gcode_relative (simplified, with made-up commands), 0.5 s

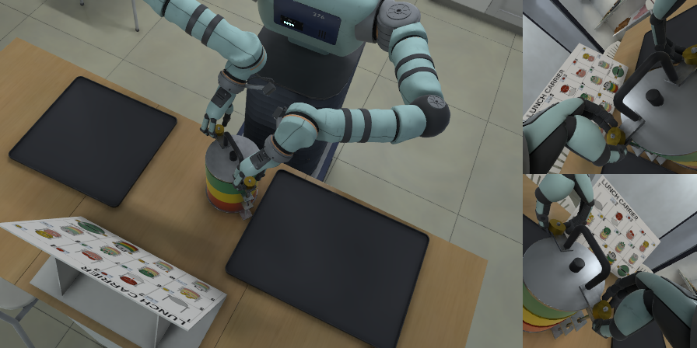R 526 -68 182, 0 0 -100, 94 -34 0, 27, tips 12 19 104, 20 59 105, 5 59 105. L 625 61 183, 0 0 -100, -79 62 0, 27, tips 13 -19 104, 20 -59 105, 6 -59 105. Base. Camera 1118 222 1125, -48 -13 -87, -40 91 8

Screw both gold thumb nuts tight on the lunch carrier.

T1 G91 G1 X-0.1 Y-1.7 Z-0.1 A0.1 B-0.2 C29.0 S20.9
T1 M100 (thumb) 0.3 5.0 0.0
T1 M100 (index) 0.1 1.2 0.0
T1 M100 (middle) 0.8 -5.3 0.0
T2 G91 G1 X0.2 Y-1.8 Z0.5 A-0.3 B-0.3 C39.3 S19.5
T2 M100 (thumb) 0.2 -4.9 0.0
T2 M100 (index) 0.0 4.2 0.0
T2 M100 (middle) 0.0 1.0 0.1
